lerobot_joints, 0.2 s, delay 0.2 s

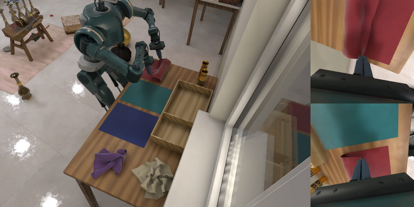R joints 74 13 -98 117 52 -95 21, 348 8 56, 34 -4 -94, -94 7 -34, 2. L joints 36 59 -57 135 44 -87 152, 368 209 57, 34 -4 -94, -94 8 -34, 2. Torso joints 368. Base. Camera 694 -1137 1102, -15 63 -76, 95 31 6
{"right_j1.pos": 73.8, "right_j2.pos": 12.6, "right_j3.pos": -98.5, "right_j4.pos": 117.4, "right_j5.pos": 51.8, "right_j6.pos": -94.7, "right_j7.pos": 21.0, "right_grip.pos": 2, "left_j1.pos": 36.5, "left_j2.pos": 58.5, "left_j3.pos": -57.3, "left_j4.pos": 135.1, "left_j5.pos": 43.7, "left_j6.pos": -86.7, "left_j7.pos": 151.7, "left_grip.pos": 2, "t1.pos": 367.5, "forward.pos": 0.0, "left.pos": 0.0, "turn_left.pos": 0.0}

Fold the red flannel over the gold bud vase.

{"right_j1.pos": 72.2, "right_j2.pos": 12.9, "right_j3.pos": -100.4, "right_j4.pos": 114.4, "right_j5.pos": 49.0, "right_j6.pos": -91.7, "right_j7.pos": 19.4, "right_grip.pos": 3, "left_j1.pos": 34.7, "left_j2.pos": 57.0, "left_j3.pos": -58.7, "left_j4.pos": 131.3, "left_j5.pos": 40.4, "left_j6.pos": -83.7, "left_j7.pos": 150.5, "left_grip.pos": 3, "t1.pos": 367.5, "forward.pos": -0.1, "left.pos": -0.1, "turn_left.pos": 0.0}
